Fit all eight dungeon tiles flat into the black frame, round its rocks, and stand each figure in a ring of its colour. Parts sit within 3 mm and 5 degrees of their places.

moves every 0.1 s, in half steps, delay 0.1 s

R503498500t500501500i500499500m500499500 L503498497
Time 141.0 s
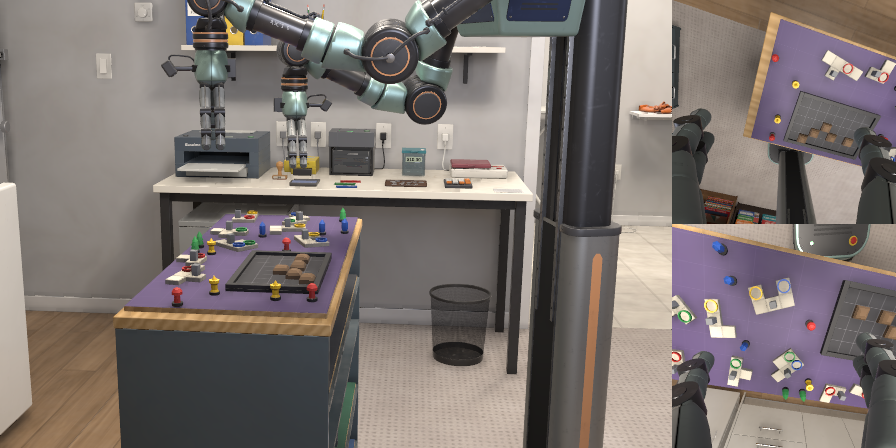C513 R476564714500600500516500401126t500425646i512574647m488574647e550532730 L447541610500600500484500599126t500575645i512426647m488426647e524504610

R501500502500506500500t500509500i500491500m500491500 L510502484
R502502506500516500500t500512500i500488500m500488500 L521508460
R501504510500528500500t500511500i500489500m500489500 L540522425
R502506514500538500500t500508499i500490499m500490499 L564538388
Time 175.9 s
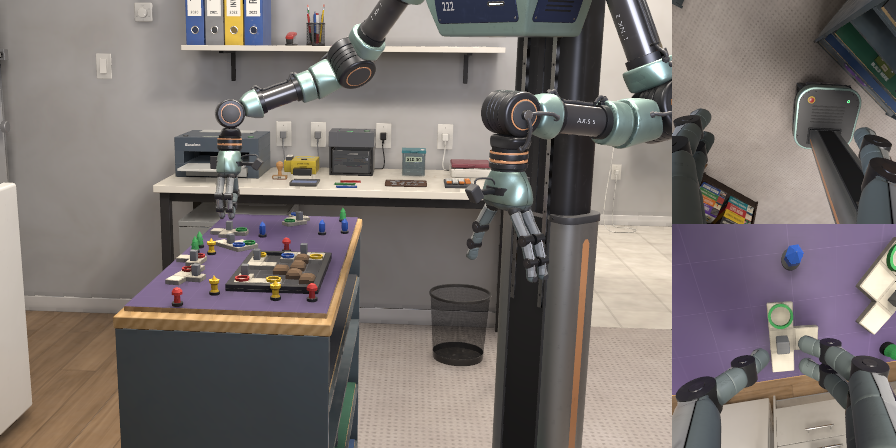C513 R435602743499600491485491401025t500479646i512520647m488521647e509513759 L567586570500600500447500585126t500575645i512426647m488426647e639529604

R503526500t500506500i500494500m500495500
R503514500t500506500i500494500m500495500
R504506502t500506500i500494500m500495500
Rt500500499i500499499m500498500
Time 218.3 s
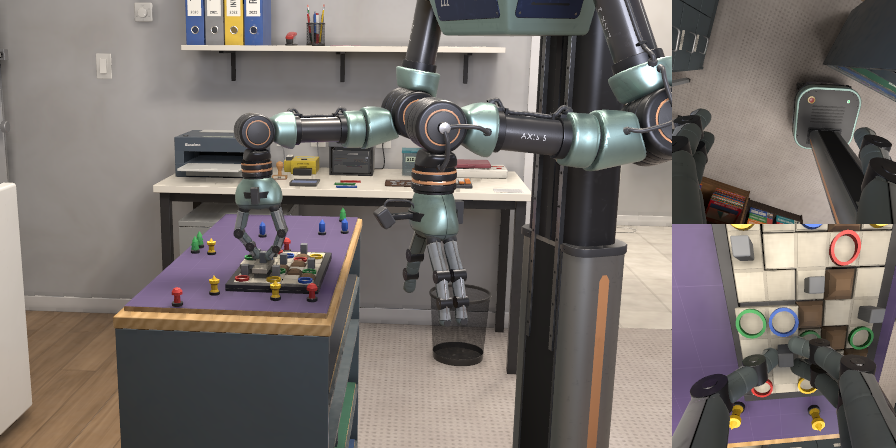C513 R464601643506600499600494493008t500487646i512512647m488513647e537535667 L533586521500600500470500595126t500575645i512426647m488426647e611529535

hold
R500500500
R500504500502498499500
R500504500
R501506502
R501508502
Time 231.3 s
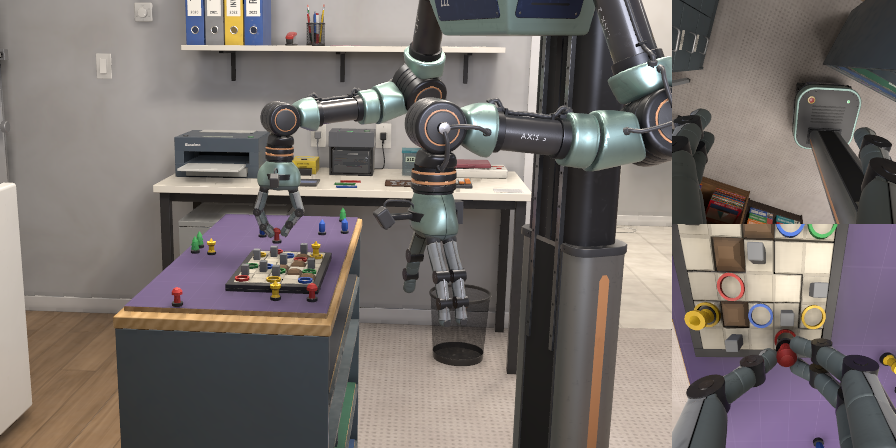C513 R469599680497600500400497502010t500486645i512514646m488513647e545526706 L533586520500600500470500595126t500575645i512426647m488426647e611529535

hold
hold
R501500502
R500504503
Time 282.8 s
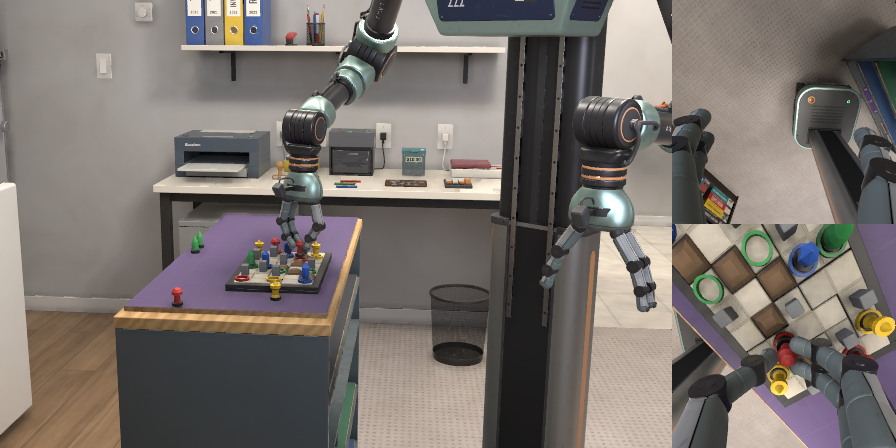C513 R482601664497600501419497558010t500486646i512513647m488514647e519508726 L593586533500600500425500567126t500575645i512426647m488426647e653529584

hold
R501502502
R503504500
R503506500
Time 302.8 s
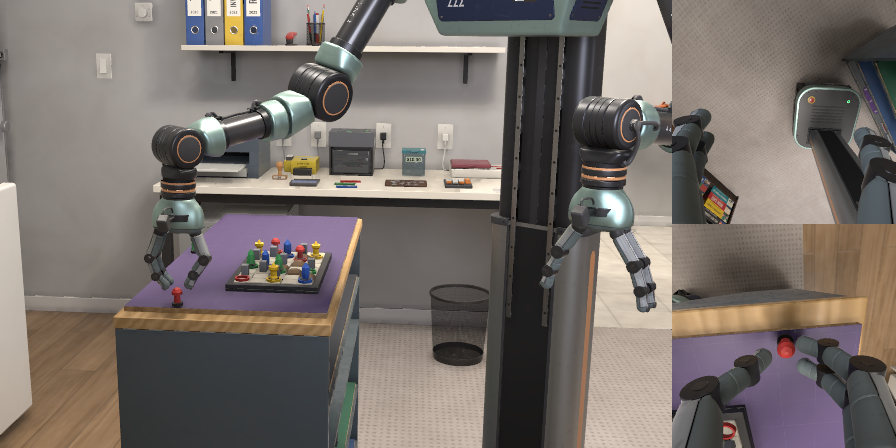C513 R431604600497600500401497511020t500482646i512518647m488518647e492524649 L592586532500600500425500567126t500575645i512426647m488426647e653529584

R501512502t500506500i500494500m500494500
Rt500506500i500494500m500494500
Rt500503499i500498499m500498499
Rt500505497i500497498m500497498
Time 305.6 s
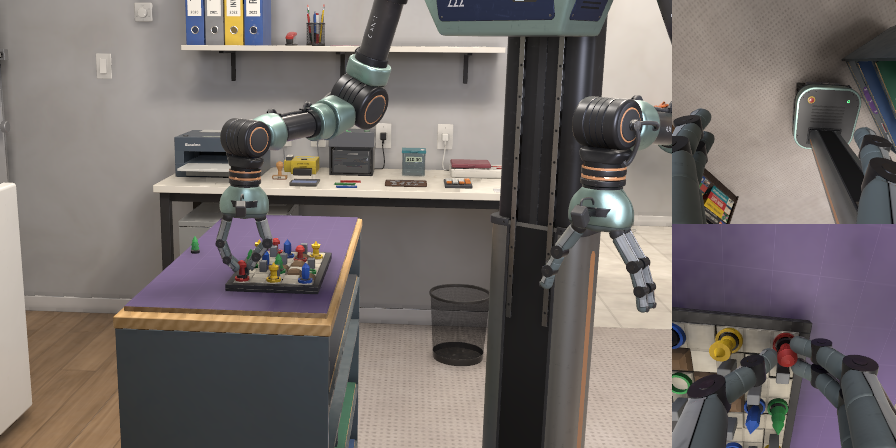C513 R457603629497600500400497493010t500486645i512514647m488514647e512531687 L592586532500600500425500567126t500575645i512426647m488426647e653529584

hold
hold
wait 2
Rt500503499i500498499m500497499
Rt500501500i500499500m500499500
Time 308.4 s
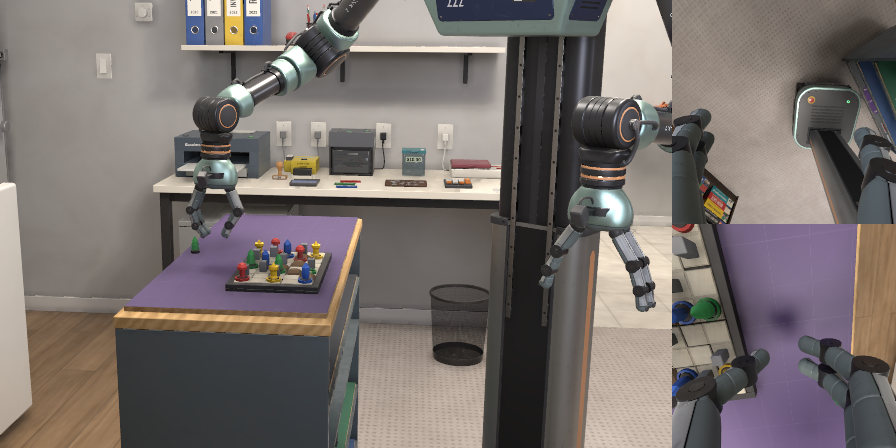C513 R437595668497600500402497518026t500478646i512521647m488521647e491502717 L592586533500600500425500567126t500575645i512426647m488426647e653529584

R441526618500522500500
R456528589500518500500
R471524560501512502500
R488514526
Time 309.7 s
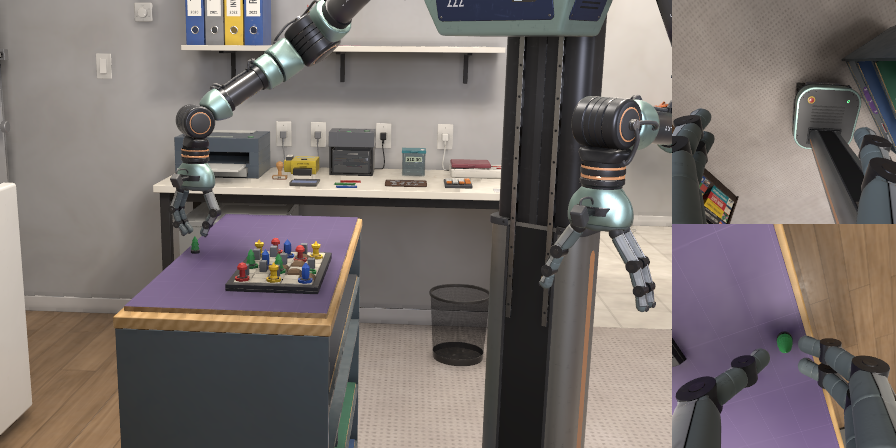C513 R423601695497600501406497535026t500478646i512521647m488521647e487499717 L592586533500600500425500567126t500575645i512426647m488426647e653529584

hold
R503512500500502500500t500505500i500495500m500495500
R504526502
R504528499t500505500i500495500m500495500
R503522500t500505500i500494500m500494500
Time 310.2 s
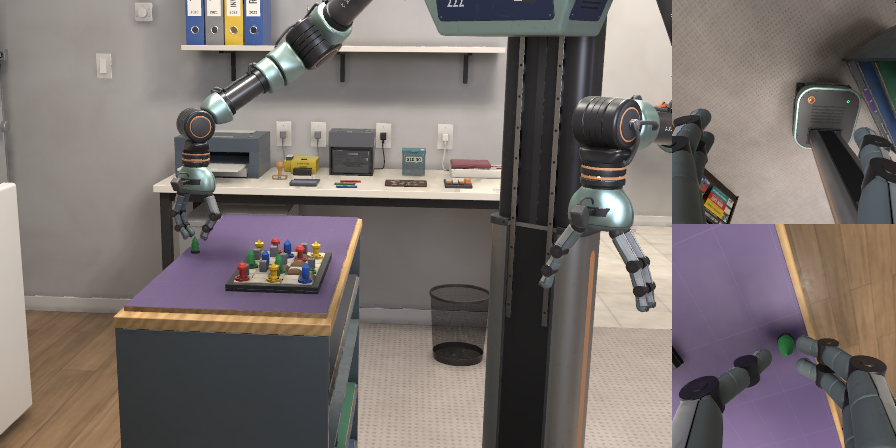C513 R423604695497600501407497536019t500481646i512518647m488518647e488501715 L592586533500600500425500567126t500575645i512426647m488426647e653529584

R502512499t500505500i500495500m500495500
Rt500505500i500494500m500494500
R503498500t500505500i500494500m500494500
Rt500505500i500494500m500494500
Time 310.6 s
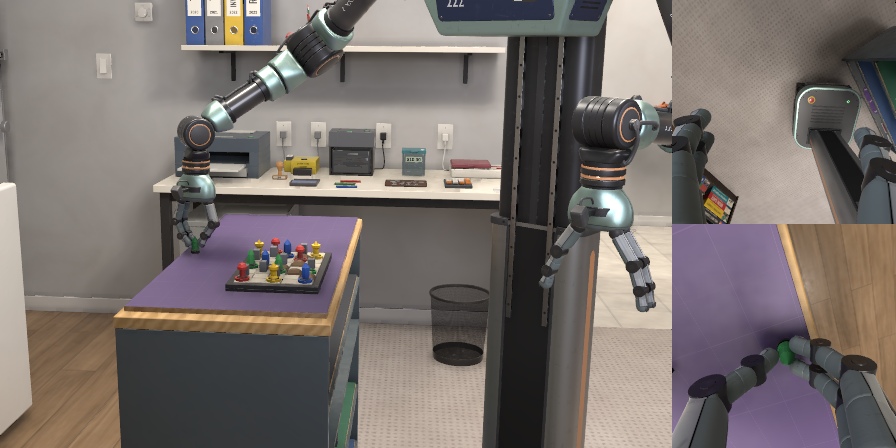C513 R423607695497600501407497536008t500487646i512512647m488512647e488504713 L592586533500600500425500567126t500575645i512426647m488426647e653529584

R503492500t500501499i500499499m500498499
R503482500t500504498i500497498m500497498
R506464498t500505498i500496498m500496498
R513448491498496501500t500505498
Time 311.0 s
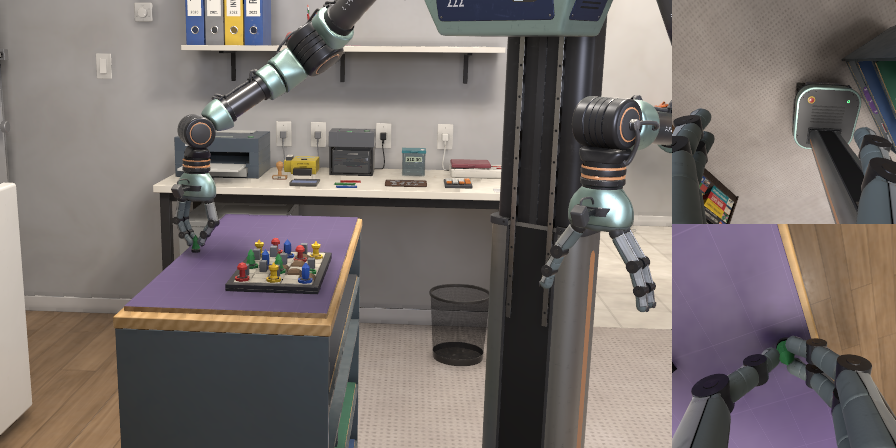C513 R423606695497600501407497536005t500488646i512510647m488510647e488503714 L592586533500600500425500567126t500575645i512426647m488426647e653529584

R534432472498492501500
R558424454500486500500
R585444433500482500500
R597476423499480498500
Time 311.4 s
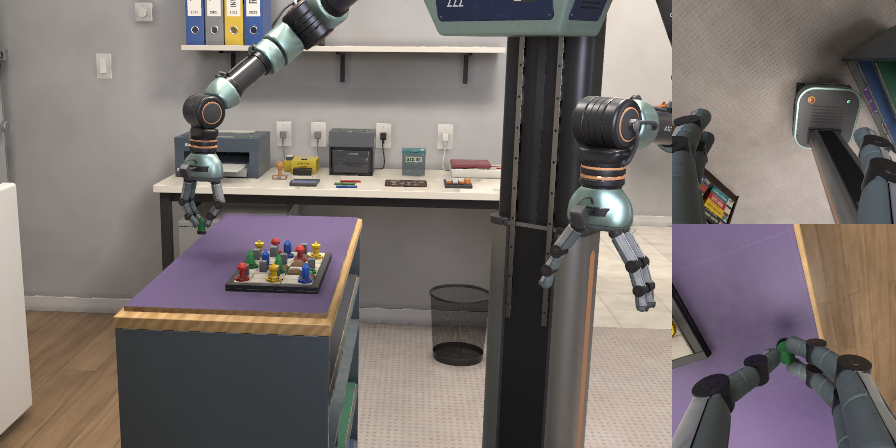C513 R429594690496600501405496531004t500489645i512509647m488510647e484486723 L592586533500600500425500567126t500575645i512426647m488426647e653529584

R602494419499478498500
R600496420499478498500
R600496420499476498500
R597498423500478500500
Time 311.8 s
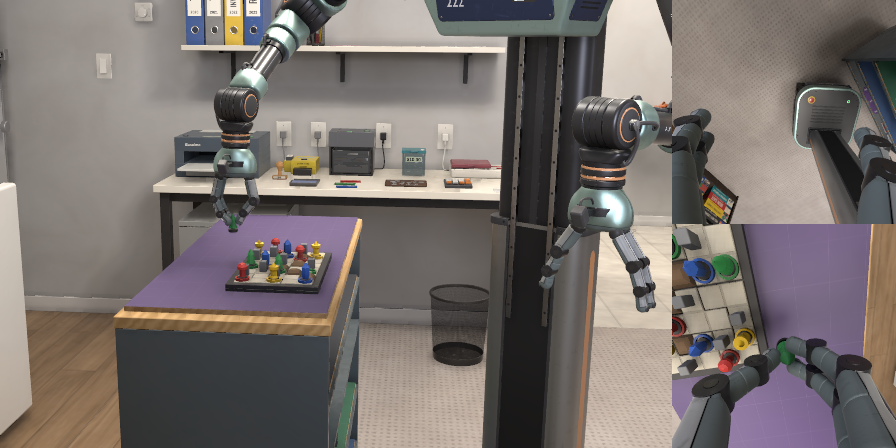C513 R449591673496600500401496516003t500489645i512509647m488510647e485483726 L592586532500600500425500567126t500575645i512426647m488426647e653529584

R602498419500476500500
R597498420500478500500
R597498420500478500500
R593500424500480500500
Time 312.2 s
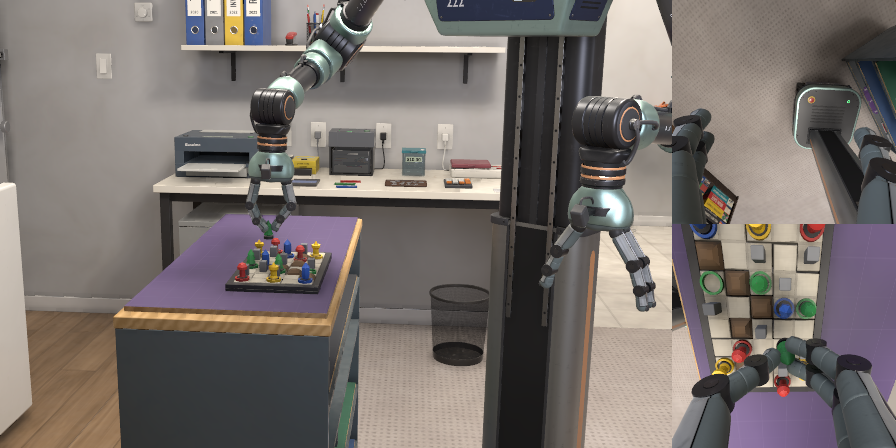C513 R469590657496600499400496500003t500489645i512509647m488510647e504504724 L592586533500600500425500567126t500575645i512426647m488426647e653529584

R582514433500482500500
R567532446499484498500
R543544467500490497500
R519546486500496500500
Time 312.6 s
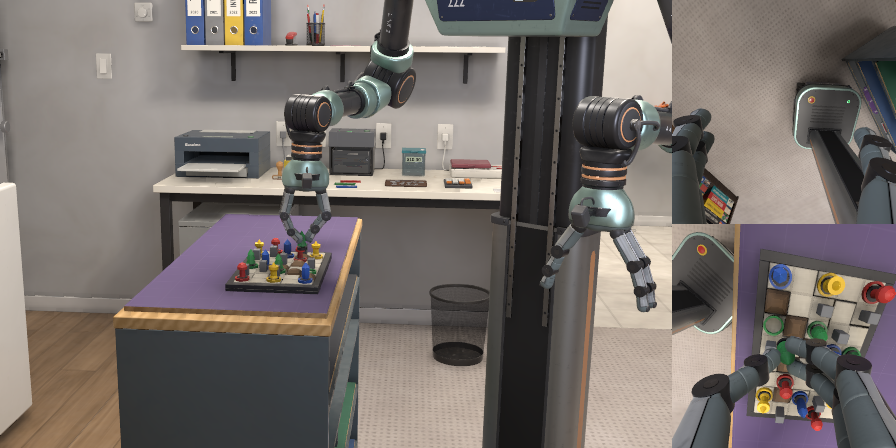C513 R486593643496600499401496486003t500489645i512509647m488510647e531523709 L593586532500600500425500567126t500575645i512426647m488426647e653529584

R505534496
hold
R500502503500500500500
hold
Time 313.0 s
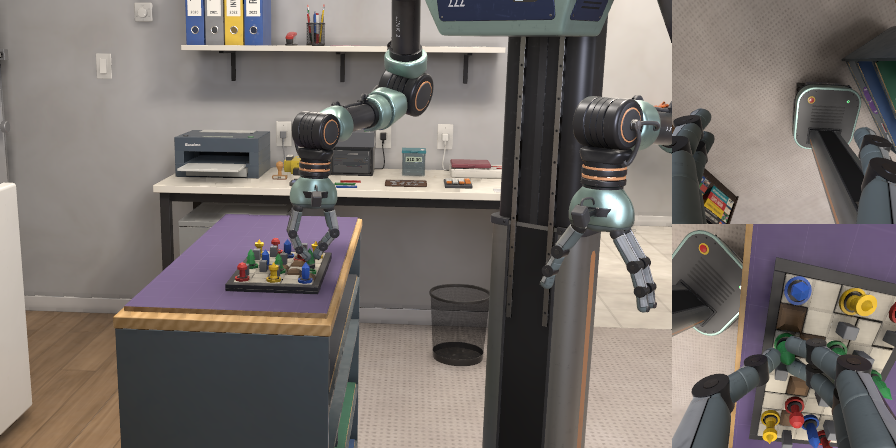C513 R488600641497600499401496485003t500489645i512509647m488510647e537526704 L592586532500600500425500567126t500575645i512426647m488426647e653529584

hold
hold
hold
R498500501
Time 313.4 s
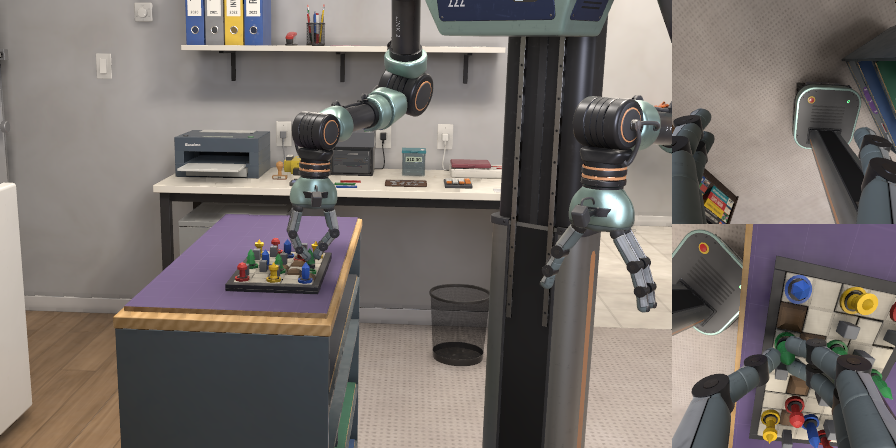C513 R488600641497600499401496485003t500489645i512509647m488510647e537526704 L593586532500600500425500567126t500575645i512426647m488426647e653529584

hold
R498498501
hold
hold
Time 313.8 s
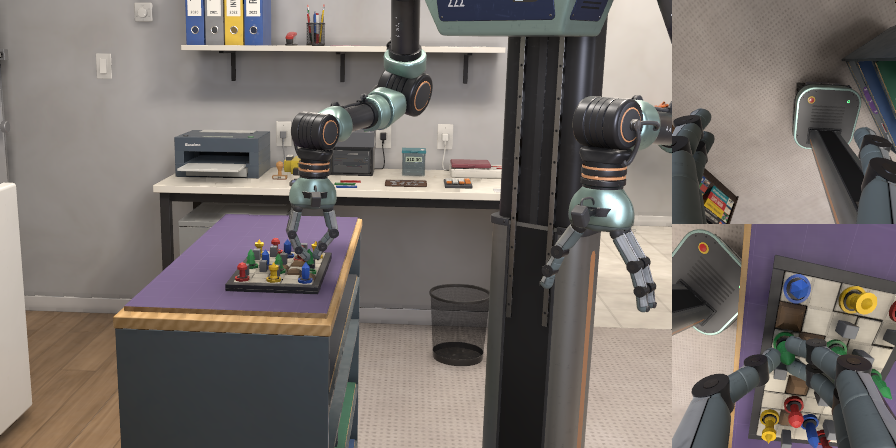C513 R488600641497600499401496485003t500489645i512509647m488510647e537526704 L593586533500600500425500567126t500575645i512426647m488426647e653529584

R501504502
R501508504
R500510503
R501508502
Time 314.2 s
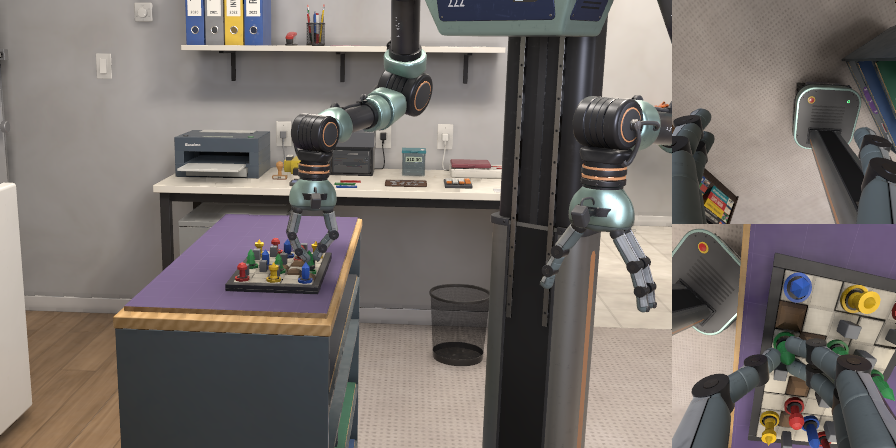C513 R488601642497600499401497485003t500489645i512509647m488510647e537526704 L593586532500600500425500567126t500575645i512426647m488426647e653529584

R500508500
R500508500
hold
hold
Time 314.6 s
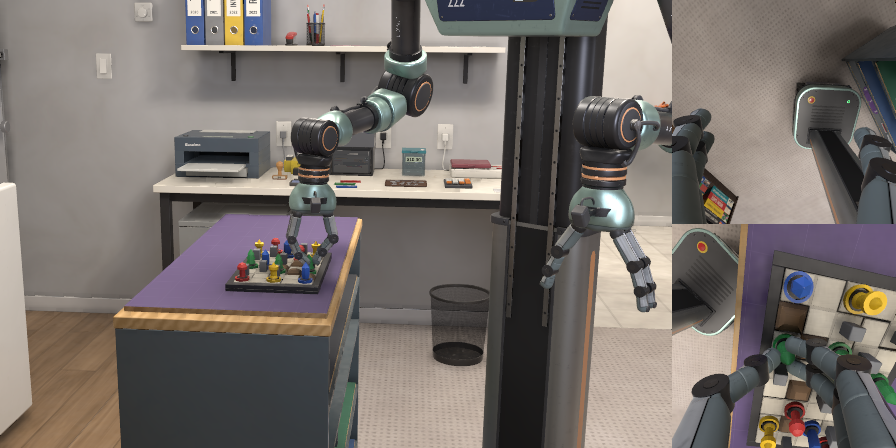C513 R488603642497600499401497485003t500489645i512509647m488510647e537526703 L593586533500600500425500567126t500575645i512426647m488426647e653529584

hold
Rt500503499i500498499m500497499
Rt500497499i500503499m500503499
R500498500t500491500i500509500m500509500
Rt500490500i500511500m500511500
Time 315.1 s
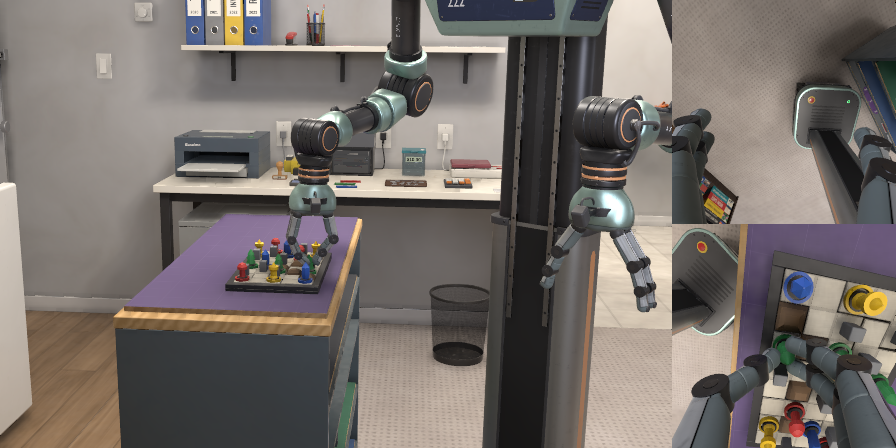C513 R488603642497600499401496485005t500488645i512510646m488510647e537526703 L593586533500600500425500567126t500575645i512426647m488426647e653529584

Ri500511500m500511500
R501498502t500496500i500506500m500505500
Ri500502500
hold
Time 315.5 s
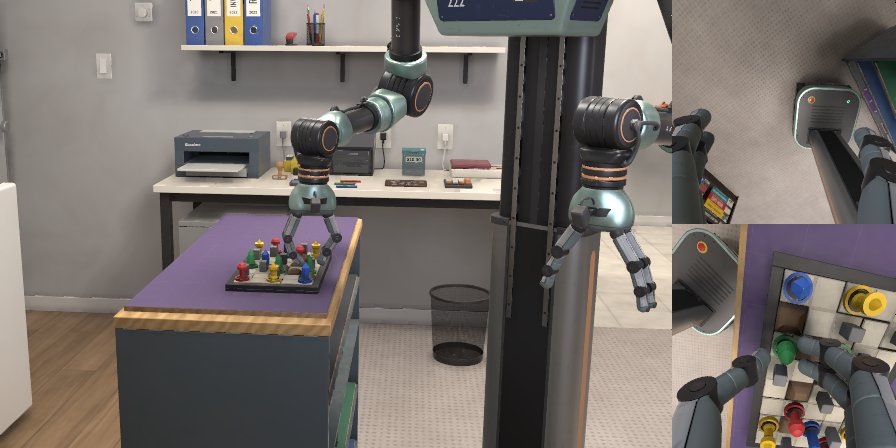C513 R488603641497600499401496485025t500479645i512521646m488521647e537526703 L593586532500600500425500567126t500575645i512426647m488426647e653529584

R501496502
R500492500
R500482500
R500470500
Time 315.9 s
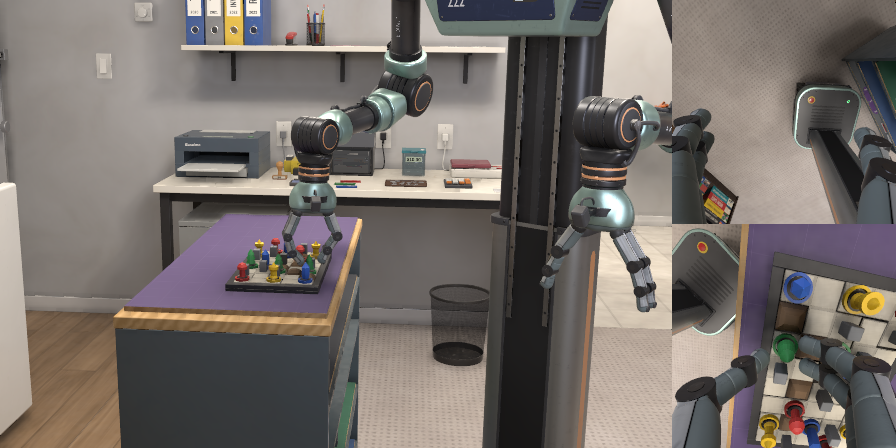C513 R488602641497600499401496485026t500478645i512521646m488521647e537526704 L593586533500600500425500567126t500575645i512426647m488426647e653529584

R501464502
R501462502
R501470502
hold
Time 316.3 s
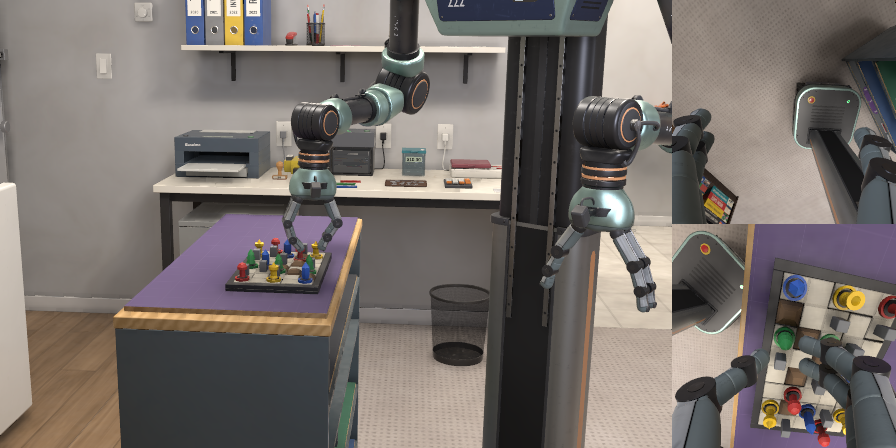C513 R488595641496600499401496485026t500478645i512521646m488521647e535525706 L593586533500600500425500567126t500575645i512426647m488426647e653529584

hold
hold
hold
R493488492t500495500i500504500m500504500
R485472483t500487500i500513500m500513500
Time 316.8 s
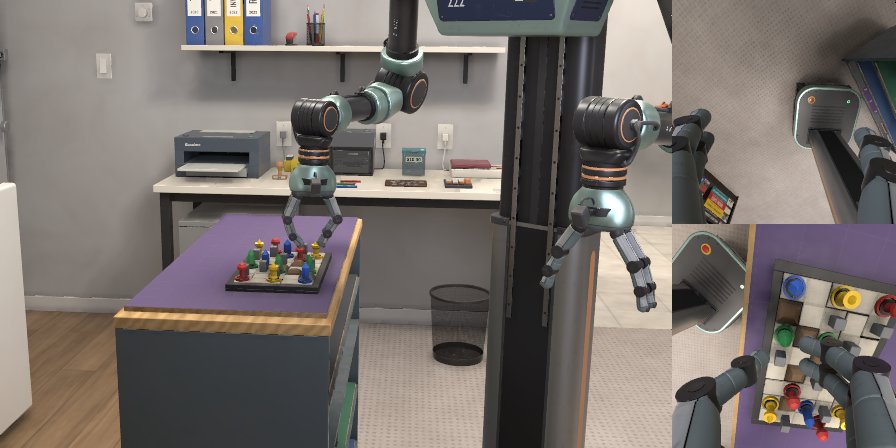C513 R488594641497600499401497485026t500478645i512521646m488521647e535524707 L593586532500600500425500567126t500575645i512426647m488426647e653529584

R472448466t500482500i500518500m500518500
R463432452
R455420443
R458424446
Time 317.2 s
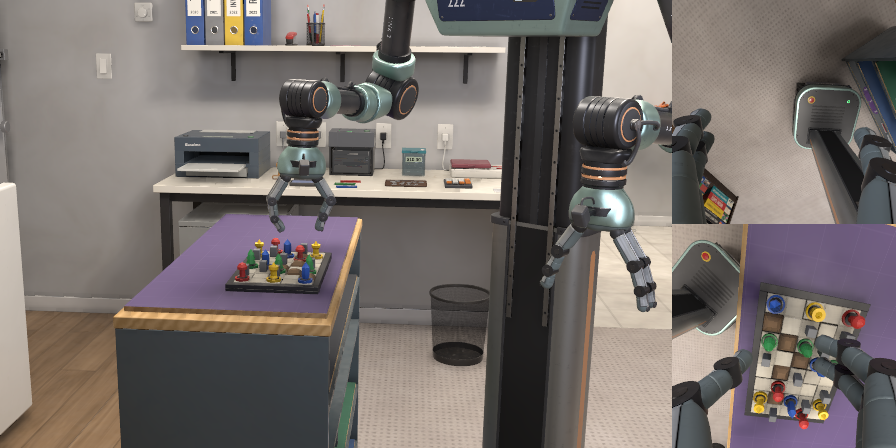C513 R482583634496600499401496485060t500461645i512538646m488538647e529527702 L593586533500600500425500567126t500575645i512426647m488426647e653529584

R466438458
R479460473
R491480489
hold
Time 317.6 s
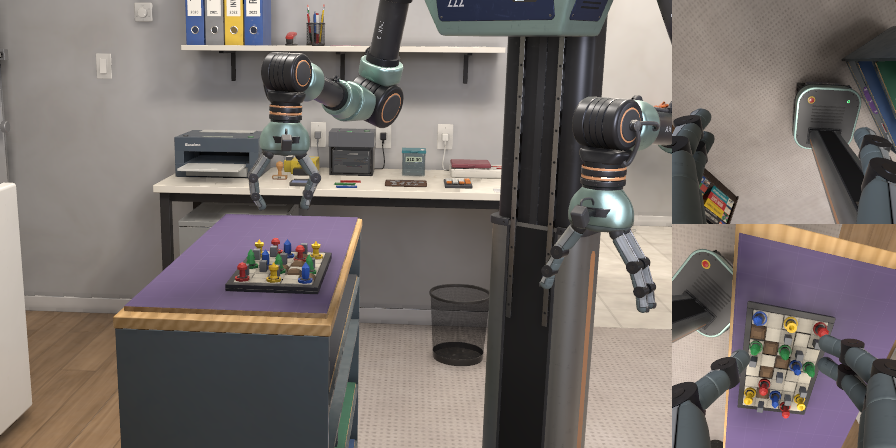C513 R475572626497600499401497485063t500459645i512539646m488539647e520531692 L592586532500600500425500567126t500575645i512426647m488426647e653529584

hold
hold
hold
hold
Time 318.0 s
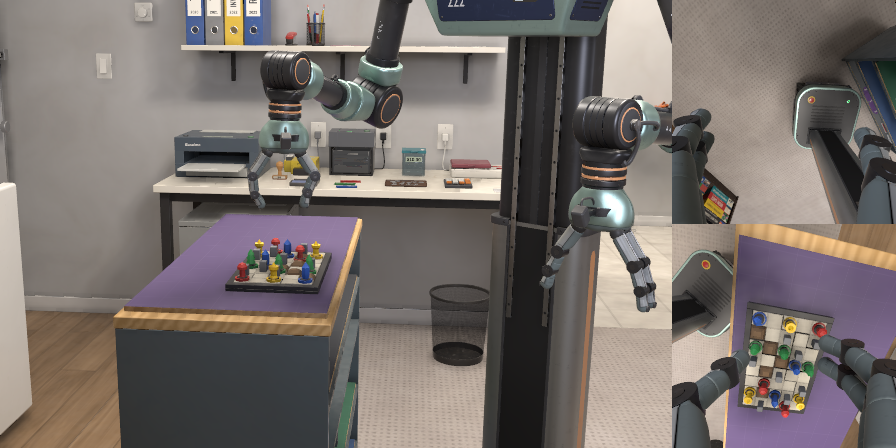C513 R475572626497600499401497485063t500459645i512539646m488539647e519531691 L593586533500600500425500567126t500575645i512426647m488426647e653529584

hold
hold
hold
hold
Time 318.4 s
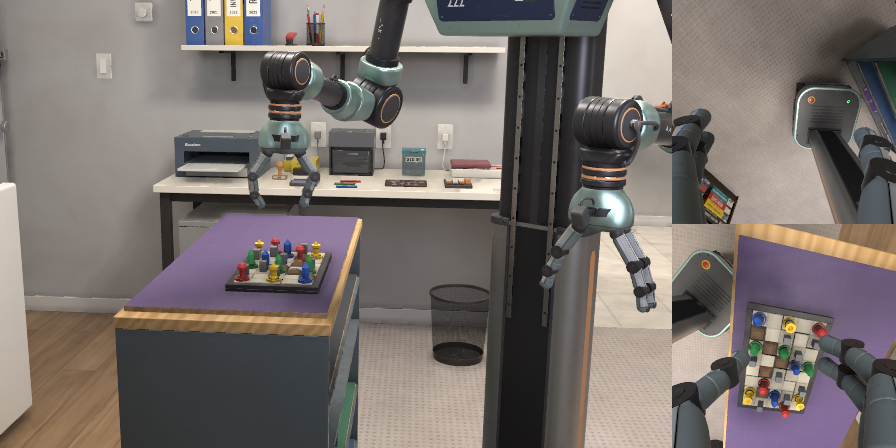C513 R475572626497600499401497485063t500459645i512539646m488539647e520531691 L592586532500600500425500567126t500575645i512426647m488426647e653529584

hold
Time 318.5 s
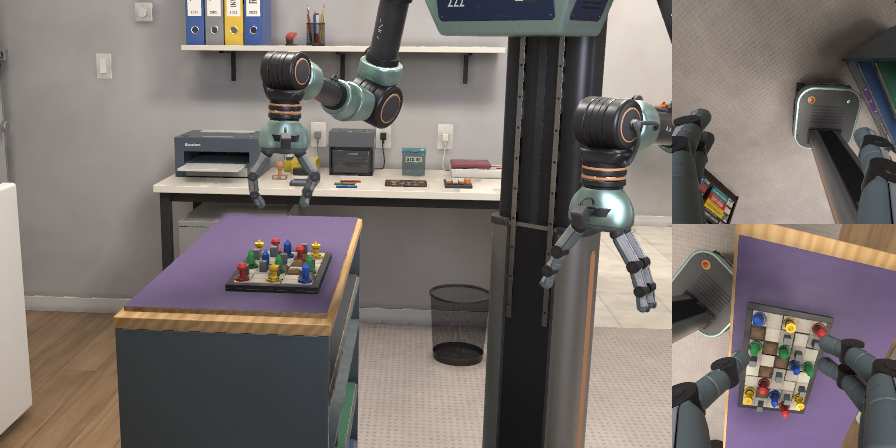C513 R475572626497600499401497485063t500459645i512539646m488539647e520531691 L592586532500600500425500567126t500575645i512426647m488426647e653529584

R501498502
done
